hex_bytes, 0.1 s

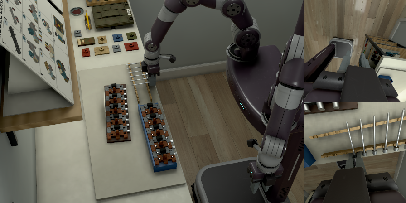R -4 1296 1366, -1 100 0, -21 0 98, 11. L 348 1187 749, 0 100 1, -98 0 -20, 30. Base. Camera 1331, 0 72 69, 100 0 0

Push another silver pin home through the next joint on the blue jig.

7FB8027E4800800800FFF800800800800800800AE7800800800
